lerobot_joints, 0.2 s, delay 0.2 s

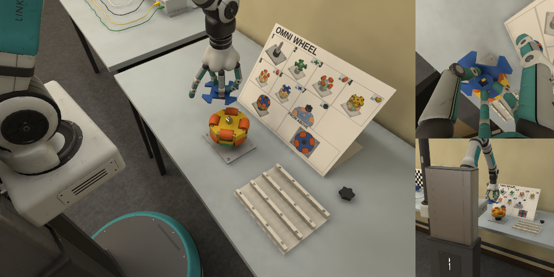R joints 3 25 114 1 41 93, 543 -24 172, 1 1 -100, -12 -99 -1, 34, tips 0 -27 147, 89 -29 145, 13 19 146, -15 20 147, -90 -30 145. Torso joints 732. Base. Camera 91 -487 711, 40 49 -77, 73 -68 -5
{"j1.pos": 3.1, "j2.pos": 25.0, "j3.pos": 113.7, "j4.pos": 0.7, "j5.pos": 40.9, "j6.pos": 93.4, "grip.pos": 22, "thumb_x.pos": 0.0, "thumb_y.pos": -26.5, "thumb_z.pos": 146.7, "index_x.pos": 88.8, "index_y.pos": -29.3, "index_z.pos": 144.7, "middle_x.pos": 13.3, "middle_y.pos": 19.4, "middle_z.pos": 145.6, "ring_x.pos": -15.2, "ring_y.pos": 20.4, "ring_z.pos": 146.6, "little_x.pos": -90.1, "little_y.pos": -29.6, "little_z.pos": 144.8, "t1.pos": 731.6, "forward.pos": 0.0, "left.pos": 0.0, "turn_left.pos": 0.0}

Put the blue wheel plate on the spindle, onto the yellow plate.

{"j1.pos": 11.8, "j2.pos": 22.9, "j3.pos": 118.5, "j4.pos": -0.2, "j5.pos": 38.6, "j6.pos": 88.3, "grip.pos": 13, "thumb_x.pos": 0.0, "thumb_y.pos": -12.7, "thumb_z.pos": 140.7, "index_x.pos": 88.9, "index_y.pos": -29.4, "index_z.pos": 144.6, "middle_x.pos": 8.8, "middle_y.pos": 11.2, "middle_z.pos": 141.6, "ring_x.pos": -9.7, "ring_y.pos": 8.9, "ring_z.pos": 140.7, "little_x.pos": -90.2, "little_y.pos": -29.7, "little_z.pos": 144.8, "t1.pos": 731.6, "forward.pos": 0.0, "left.pos": -0.1, "turn_left.pos": 0.0}
